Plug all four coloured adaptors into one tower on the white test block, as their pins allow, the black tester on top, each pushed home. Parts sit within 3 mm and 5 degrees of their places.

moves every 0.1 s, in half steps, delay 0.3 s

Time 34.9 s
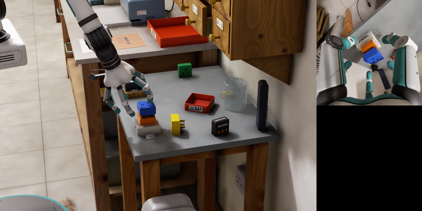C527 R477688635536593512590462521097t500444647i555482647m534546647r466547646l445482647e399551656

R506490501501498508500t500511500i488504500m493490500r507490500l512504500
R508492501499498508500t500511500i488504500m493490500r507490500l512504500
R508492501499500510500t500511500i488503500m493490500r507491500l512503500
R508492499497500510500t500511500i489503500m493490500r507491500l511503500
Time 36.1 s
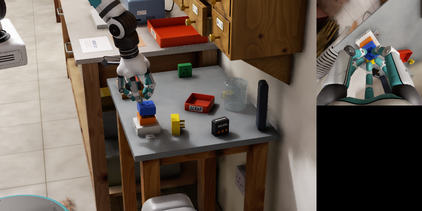C527 R483683636514599510596484522027t500478647i521493647m513517647r487517647l479493647e405554659

R509516507492504513500t500500501i502499501m502503501r498503501l498499501
R507518507493504509500r499502501
R504518503495502505500m501502501
R502518502
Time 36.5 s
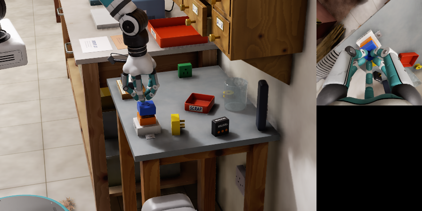C527 R485685637504600503598496521021t500480646i517494646m511514646r489514646l483494646e411558661

R498520502
R498522502
R498522500
R498524500
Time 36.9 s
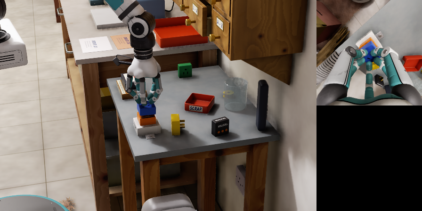C527 R486689638500600500598500520024t500480647i519494646m512516646r488516646l481494646e414561661

R498524500
R498532500
R498538500
R498542500t500499501i501500501l499500501
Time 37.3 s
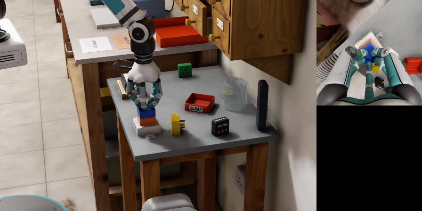C527 R486692638500600500598500520024t500480646i519494646m512516646r488516646l481494646e415562660

hold
R498544500m500500501
Rr499501501
hold
